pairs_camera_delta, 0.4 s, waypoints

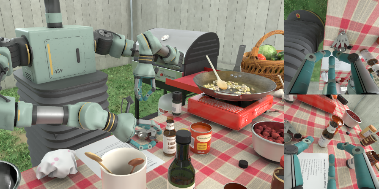R 38 137 823, 84 32 44, 33 34 -88, 57, tips 0 -61 147, 21 12 147, -21 13 147. L 0 13 1056, -8 98 18, 99 10 -12, 7, tips 0 11 146, 10 -6 146, -10 -5 147. Camera 517, -1 -94 -35

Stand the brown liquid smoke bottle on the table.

R: position x=-22 y=-40 z=-22 rotation rx=+0.1 ry=-0.2 rz=+0.1 grip=-1 thumb thumb_x=+0 thumb_y=+1 thumb_z=+0 index index_x=+0 index_y=+0 index_z=+0 middle middle_x=+0 middle_y=+0 middle_z=+0 | L: position x=+0 y=+0 z=+0 grip=+1 index index_x=+1 index_y=+1 index_z=+0 middle middle_x=-1 middle_y=+0 middle_z=+0
